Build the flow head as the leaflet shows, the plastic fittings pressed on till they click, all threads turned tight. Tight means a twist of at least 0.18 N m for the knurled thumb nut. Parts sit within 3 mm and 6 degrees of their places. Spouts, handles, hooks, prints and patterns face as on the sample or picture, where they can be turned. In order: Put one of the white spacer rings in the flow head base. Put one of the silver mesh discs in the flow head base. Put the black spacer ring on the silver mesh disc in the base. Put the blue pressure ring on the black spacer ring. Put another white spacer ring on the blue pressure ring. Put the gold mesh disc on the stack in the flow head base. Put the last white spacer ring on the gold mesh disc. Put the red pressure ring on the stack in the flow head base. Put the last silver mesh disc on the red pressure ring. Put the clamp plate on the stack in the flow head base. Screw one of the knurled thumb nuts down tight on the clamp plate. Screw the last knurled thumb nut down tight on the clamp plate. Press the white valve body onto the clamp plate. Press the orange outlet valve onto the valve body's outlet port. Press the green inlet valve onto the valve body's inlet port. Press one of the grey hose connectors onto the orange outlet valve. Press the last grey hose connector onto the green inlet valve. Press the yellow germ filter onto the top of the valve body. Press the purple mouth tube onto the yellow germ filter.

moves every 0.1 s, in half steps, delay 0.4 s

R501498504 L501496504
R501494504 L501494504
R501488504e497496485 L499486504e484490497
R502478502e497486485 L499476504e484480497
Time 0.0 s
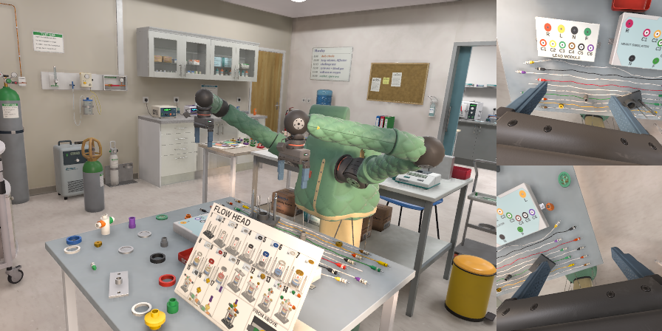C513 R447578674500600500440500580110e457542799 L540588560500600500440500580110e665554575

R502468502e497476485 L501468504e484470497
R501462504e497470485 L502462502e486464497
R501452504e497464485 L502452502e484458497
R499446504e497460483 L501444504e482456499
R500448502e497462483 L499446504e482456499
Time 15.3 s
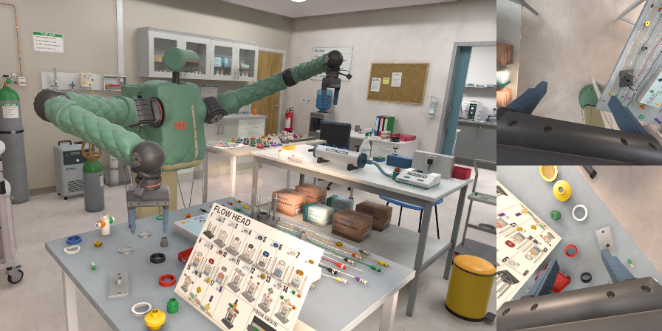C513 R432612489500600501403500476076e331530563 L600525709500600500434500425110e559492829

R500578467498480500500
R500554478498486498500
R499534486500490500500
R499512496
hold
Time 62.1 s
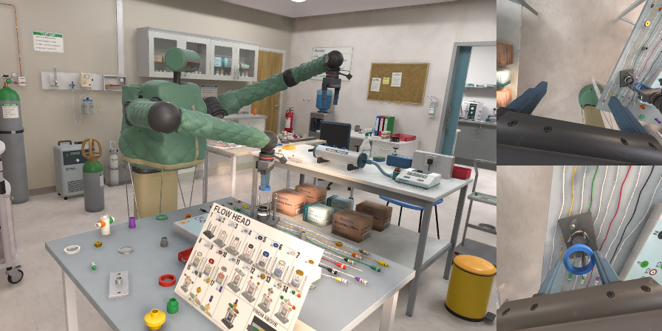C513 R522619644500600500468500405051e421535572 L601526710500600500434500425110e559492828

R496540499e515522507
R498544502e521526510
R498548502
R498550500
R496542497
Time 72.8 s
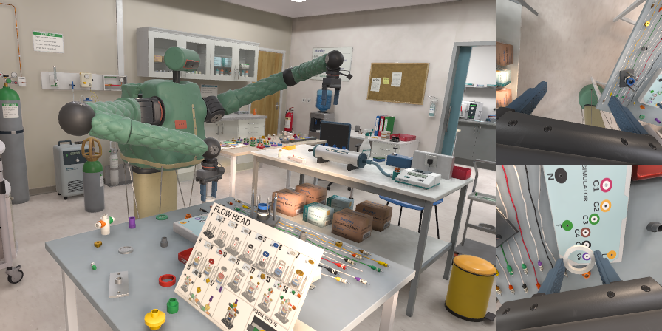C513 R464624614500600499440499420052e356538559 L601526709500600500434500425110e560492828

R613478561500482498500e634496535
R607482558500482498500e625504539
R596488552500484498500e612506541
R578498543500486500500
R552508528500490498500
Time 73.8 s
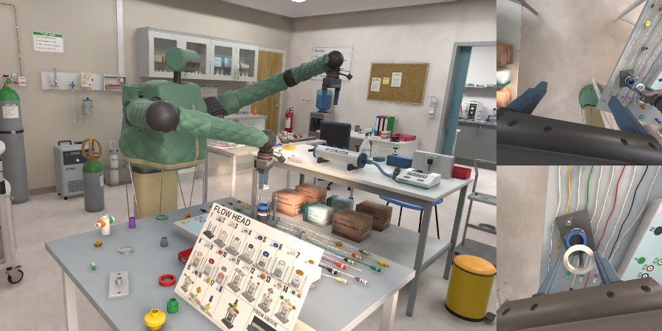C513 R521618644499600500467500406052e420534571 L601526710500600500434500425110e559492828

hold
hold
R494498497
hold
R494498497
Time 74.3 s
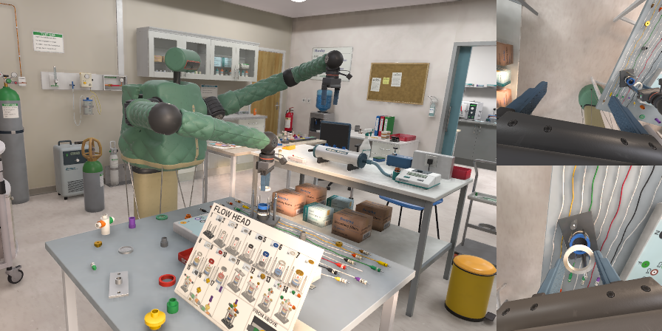C513 R522620645500600500467500406052e422536572 L600526710500600500434500425110e559492829

hold
hold
hold
R498512502
R496526501
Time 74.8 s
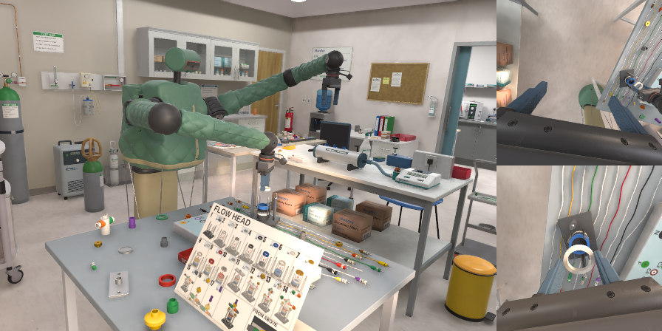C513 R522620644500600500467500406052e422536572 L601526710500600500434500425110e559492828

R496534499
R498534500
R498534500
R496534499
R496536499
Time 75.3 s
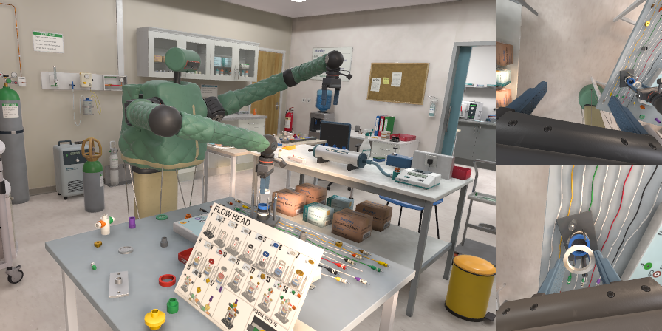C513 R522624644500600500467500406052e422538572 L601526710500600500434500425110e559492828

R498540500e515526507
R498530500e515518507
R496518499
R496506501
R498500502500498500500
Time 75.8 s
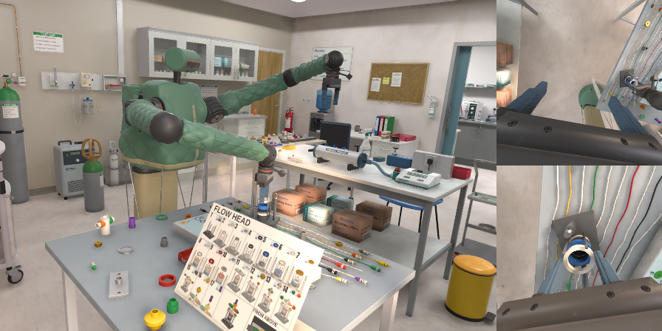C513 R522635644500600500467500406052e423544572 L601526710500600500434500425110e559492828

R498498500
hold
R496498499500500500516
hold
hold
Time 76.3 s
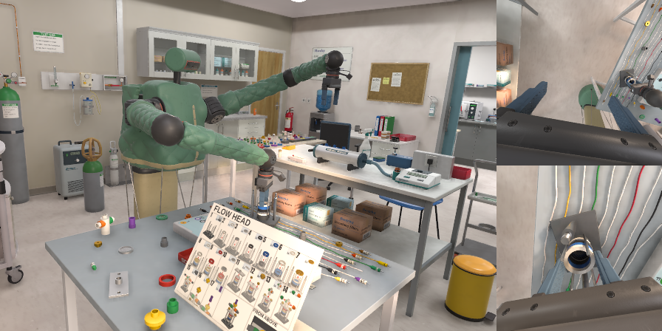C513 R522639644500600500468500405052e424546573 L601526710500600500434500425110e559492828

hold
R498494500
R498480502
R498462502
R496438499500502498500
R491422494500504498508
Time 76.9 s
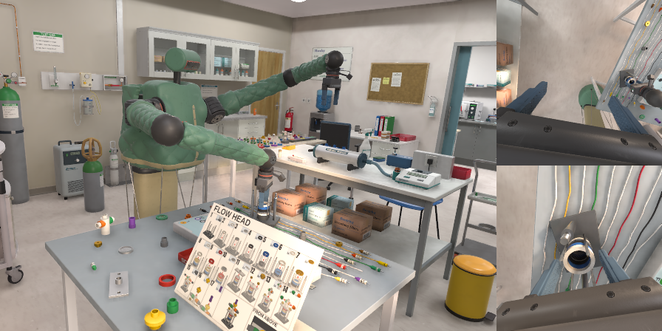C513 R522639644500600500468500405068e424546573 L601526710500600500434500425110e559492828

R468428466500508500500
R441448434500512502500e427474468
R423470411500516500500e403488462
R416490405500518500500e399498465
R411500400500518500500e390504468
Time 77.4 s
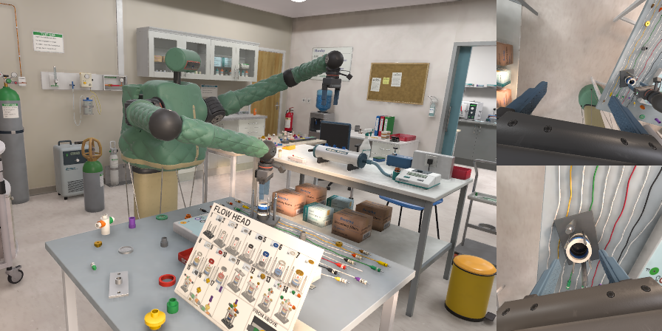C513 R521627644501600500466500406068e421540572 L601526710500600500434500425110e559492828

R414500403500516500500e393506474
R414500405500514500500e394510480
R414502405500514502500e395510485
R412502403500516502500e390512488
R413500401500516500500e391510494
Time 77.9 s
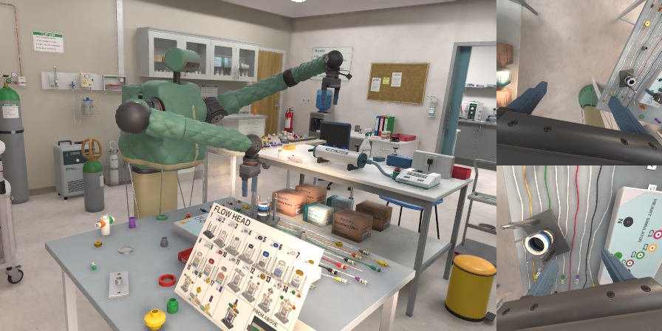C513 R502621621500600500453500412076e394535562 L600526710500600500434500425110e559492828

R412504403500516500500e396510501
R414502403500516500500e404512505 Le504504478
R414500401500516500500e403512509
R414498401498516500500e408508512
R416504405498514502500e420512514
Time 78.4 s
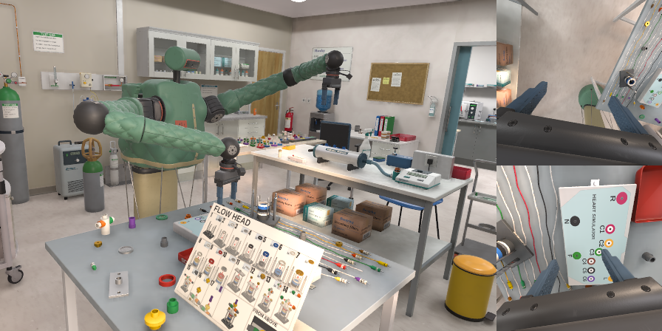C513 R479621595500600500441500419076e361537558 L601526710500600500434500425110e560492829

R420502402500514502500e434510514
R426504395500516500500e445512514
R432504392500516500500e457508512
R439508391500516500500
R446506384498516500500
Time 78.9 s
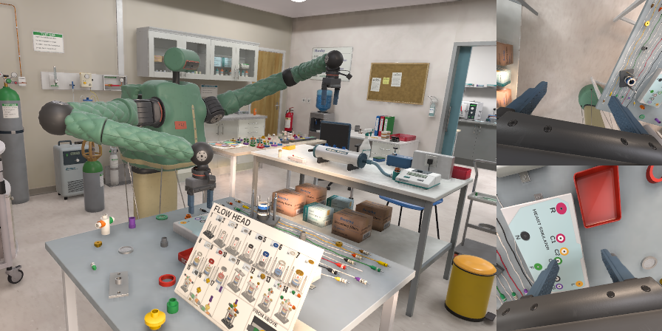C513 R456622569501600500430500428076e332539562 L600525710500600500434500425110e559492829

R453508380498516502500
R460510383498516502500e515502495
R469510382498516500500e530500489
R475508382498516500500e539500487
R484508397498514500500
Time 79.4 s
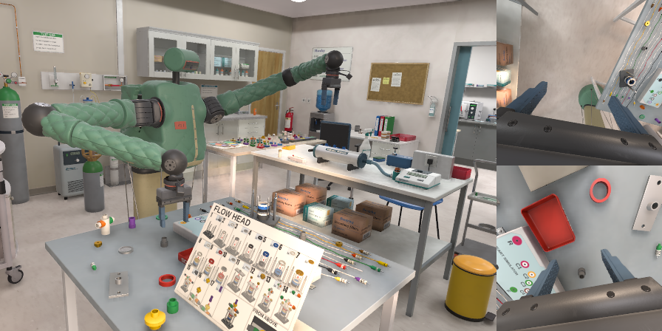C513 R438625539501600500420501440076e316542566 L600525709500600500434500425110e559492828

R492506413498510500500
R495504438498508500500
R497502459
R499498484
hold
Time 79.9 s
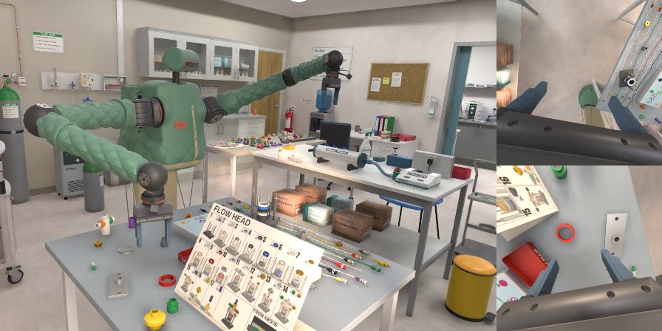C513 R429628507500600501412500452076e320543565 L600525709500600500434500425110e559492828

hold
hold
R500496502
hold
R501496504
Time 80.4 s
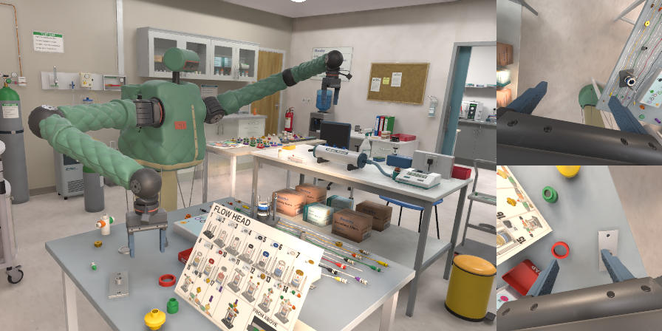C513 R428630497500600500411500455076e324543564 L600525709500600500434500425110e559492829

R503494507
hold
hold
hold
R498496502500502500500
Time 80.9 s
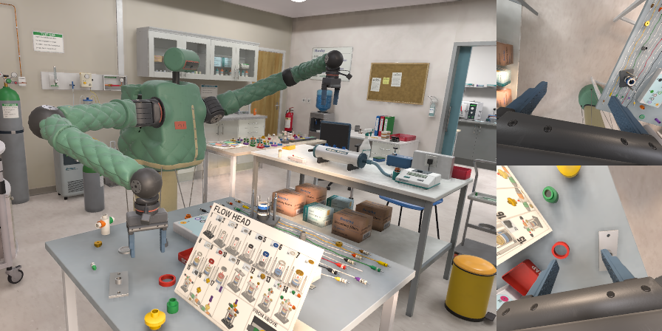C513 R429630497500600500411500455076e324543564 L600525709500600500434500425110e559492828

B500499500
R497496504 B500499501
R495496503 B499498502
R493496503 B499498503
R493494503500502500500 B499498503
R493494503 B498497504
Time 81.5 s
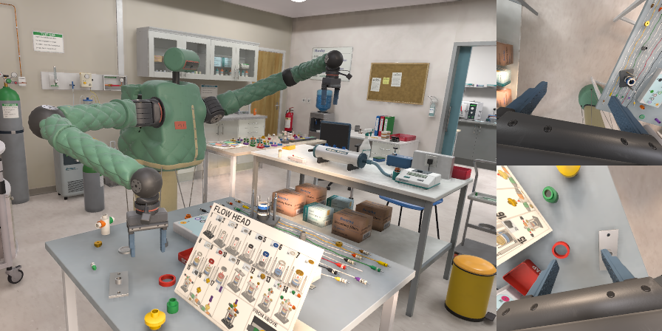C513 R429629497500600500410500456076e324543564 L600525709500600500434500425110e559492828

R491496504500502500500 B498496504
R489496504 B498496505
R489496502500502500500 B498495506
R489496504 B497495507
R487496504500504500500 B497495507
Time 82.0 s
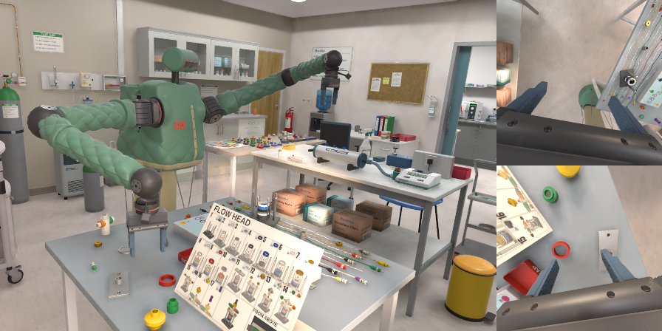C513 R429629497500600500410500456076e323543563 L599525711500600500435500424110e557492830

R485496503 B497494507
R483494503500504500500 B497493508
R481496503 B496493509
R483496505500504500500 B496493510
R481496505498504500500 B496492510
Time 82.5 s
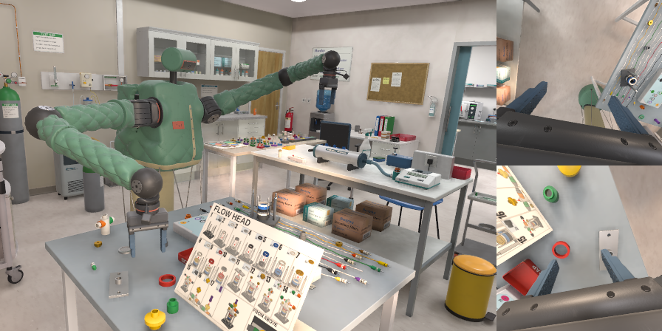C513 R429630497500600500410500455076e322544561 L598525715500600500437500423110e553492832

R481496505498504500500 B496491510
R479496502500504500500 B496491511
R477496504500504500500 B495491512
R477496504500506500500 B495490512
R477496506500506500500 B495490513
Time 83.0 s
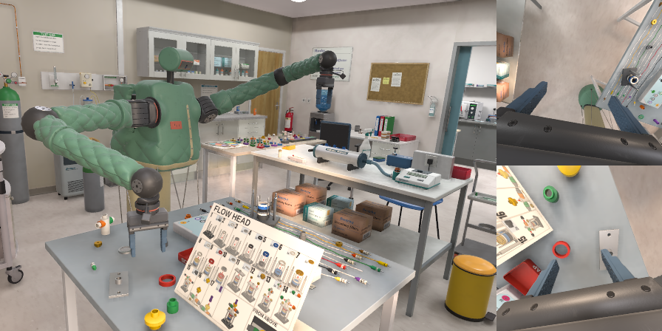C513 R429629497500600500410500455076e321544559 L595525720500600500439500420110e546492836

R475496504500506500500 B495490513
R475496504 B494489513
R473494505500504500500 B494488514
R471496505500506500500 B494489515
R471496505500508500500 B494488515
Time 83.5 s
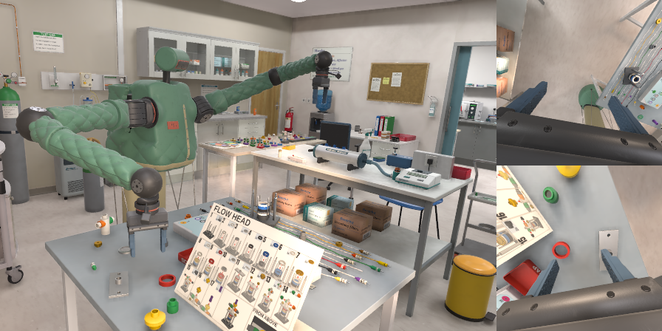C513 R429630497501600500410500456076e319545555 L590525727500600500443500418110e537492841

R473496505500506500500e498496502 B494488515
R471496503500506500500 B494487516
R469496504500506500500 B494487517
R467496504500506500500 B493487517
R469496504500506500500 B493487517
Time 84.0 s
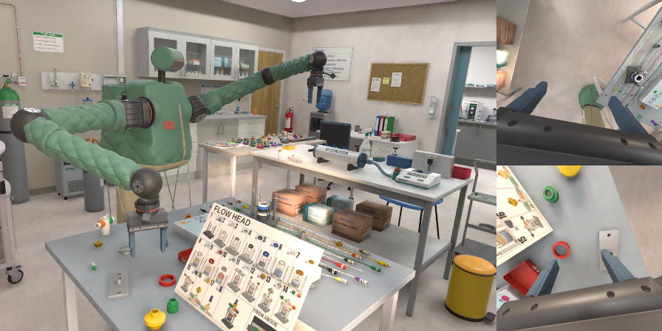C513 R429629497500600500410500456076e316545550 L585525735500600500447500415110e525492846

R466494506500508500500 B493486517
R466496506500508500500 B493486517
R467496504500506500500 B493486518
R467496504500506502500 B493485519
R465496504500508502500 B493485518
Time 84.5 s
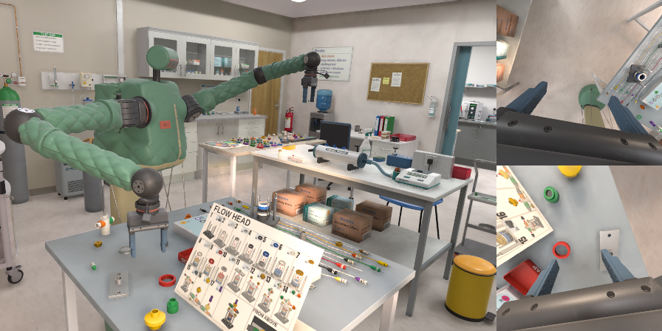C513 R429630497500600500411500455076e314545545 L579526743500600500452500412110e512492851

R464498506500508500500 B493485518
R464496506500508500500 B492485519
R462496505500508500500 B492485519
R462496505500508500500 B493485519
R462496505500508500500 B493484520
